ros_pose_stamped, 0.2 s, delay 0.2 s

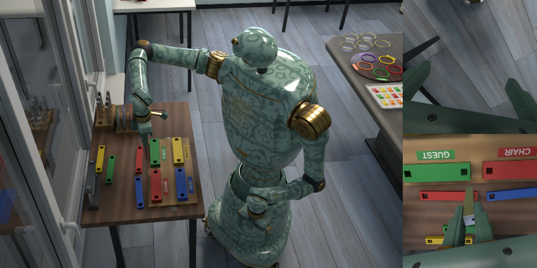R 483 -231 944, 0 -1 -100, 40 92 0, 13. L 317 233 685, 0 0 -100, -18 98 0, 110. Base. Camera 1097 776 2029, -50 -55 -67, -75 66 2
right_pose: {position: {x: 0.4834, y: -0.2313, z: 0.9443}, orientation: {x: 0.206, y: 0.979, z: -0.002, w: 0.003}}
right_gripper: {position: 0.0133}
left_pose: {position: {x: 0.3175, y: 0.2334, z: 0.6852}, orientation: {x: -0.090, y: 0.996, z: 0.002, w: 0.001}}
left_gripper: {position: 0.1100}
base: {forward: 0.0000, left: 0.0000, turn_left: 0.000}

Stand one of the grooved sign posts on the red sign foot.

right_pose: {position: {x: 0.4825, y: -0.1759, z: 0.9293}, orientation: {x: 0.297, y: 0.955, z: 0.001, w: 0.003}}
right_gripper: {position: 0.0002}
left_pose: {position: {x: 0.3174, y: 0.2335, z: 0.6851}, orientation: {x: -0.090, y: 0.996, z: 0.002, w: 0.001}}
